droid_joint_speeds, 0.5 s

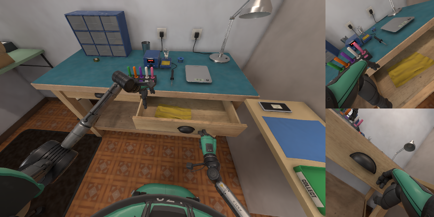R joints -19 22 -22 100 -101 -27 118, 431 -186 724, 70 -1 -72, 72 0 70, 28, tips 15 24 124, 24 70 125, 7 65 124, -10 41 66, -22 39 60. L joints 34 29 -29 105 31 -76 28, 546 124 903, 0 -14 -99, -98 17 -3, 96, tips 16 12 122, 24 -106 124, 6 -107 125, -9 -40 66, -21 -39 59. Torso joints 275. Base. Head 5 44. Camera 119 7 1326, 65 6 -76, 9 -100 -1

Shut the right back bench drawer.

[0.63, -0.24, 0.07, -0.54, 0.29, 0.28, -0.32, 0.63, 0.000, 0.000, 0.000, -0.002, -0.001, 0.000, -0.001, 0.009, 0.001, 0.000, 0.000, 0.000, 0.000, 0.000, 0.000, 0.00, 0.00, 0.00, 0.00, 0.00, 0.00, 0.00, 0.00, 0.000, 0.000, 0.000, 0.000, 0.000, 0.000, 0.000, 0.000, 0.000, 0.000, 0.000, 0.000, 0.000, 0.000, 0.000, 0.000, 0.000, 0.000, 0.000, 0.00, 0.00]
